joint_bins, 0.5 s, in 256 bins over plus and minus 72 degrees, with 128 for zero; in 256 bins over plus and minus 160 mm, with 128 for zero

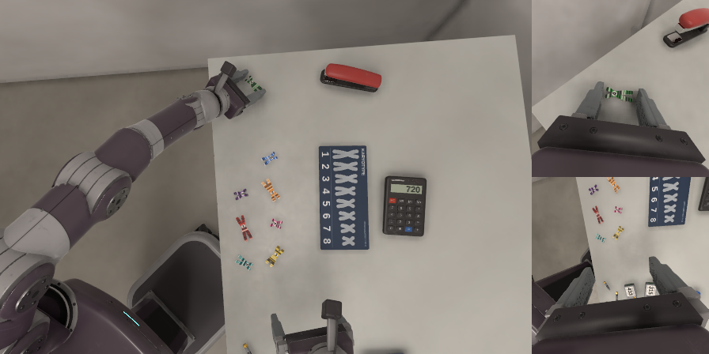R joints 4 18 -2 125 25 40 104, 392 -151 243, 4 27 -96, 80 -59 -13, 94. L joints 13 54 56 33 127 16 40, 674 285 19, 75 -4 -66, -7 -100 -1, 56. Torso joints 750. Camera 494 40 927, 5 6 -100, 71 -71 -1

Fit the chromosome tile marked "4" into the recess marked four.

128 128 128 128 128 128 128 255 128 128 128 128 128 128 128 127 128
